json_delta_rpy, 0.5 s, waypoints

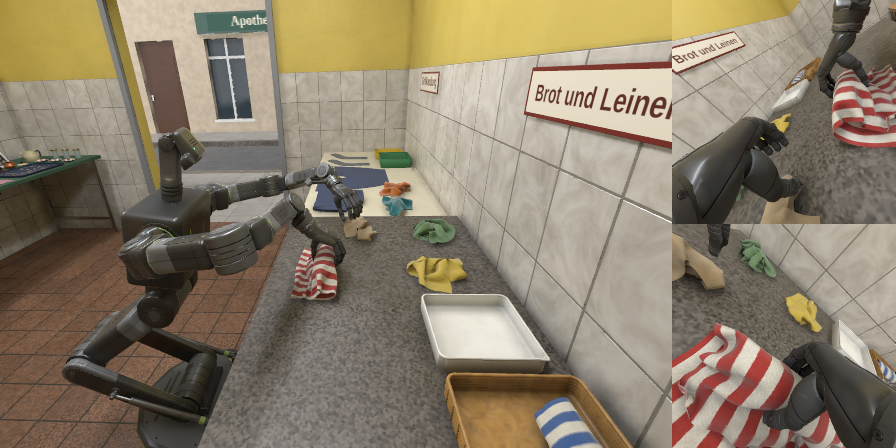R 552 -64 57, 3 0 -100, 100 0 3, 56, tips 17 2 124, 21 74 125, 4 72 126, -12 70 122, -28 68 109. L 628 168 105, 20 -36 -91, -45 79 -41, 50, tips 15 -14 125, 21 -79 125, 4 -79 125, -13 -80 122, -28 -81 109. Base. Camera 564 -1005 604, 1 91 -41, 100 -3 -3

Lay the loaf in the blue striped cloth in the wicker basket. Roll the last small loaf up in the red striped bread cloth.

{"right": {"position": {"x": 11.8, "y": -0.2, "z": 61.8}, "rotation": {"roll": -0.1, "pitch": 0.1, "yaw": 0.0}, "grip": 0.43, "thumb": {"thumb_x": -1.4, "thumb_y": 16.1, "thumb_z": 0.0}, "index": {"index_x": 0.0, "index_y": -8.6, "index_z": -1.7}, "middle": {"middle_x": 0.2, "middle_y": -6.5, "middle_z": -2.3}, "ring": {"ring_x": -0.5, "ring_y": -3.1, "ring_z": -1.1}, "little": {"little_x": 0.6, "little_y": -0.9, "little_z": -0.1}}, "left": {"position": {"x": -0.1, "y": 0.3, "z": -0.1}, "grip": 0.53, "thumb": {"thumb_x": 0.1, "thumb_y": 0.2, "thumb_z": 0.0}, "index": {"index_x": 0.0, "index_y": -0.1, "index_z": 0.0}, "middle": {"middle_x": 0.0, "middle_y": -0.5, "middle_z": -0.1}, "ring": {"ring_x": 0.0, "ring_y": -0.2, "ring_z": 0.0}, "little": {"little_x": 0.0, "little_y": -0.2, "little_z": 0.0}}, "base": {"forward": -0.1, "left": -0.1, "turn_left": 0.0}}
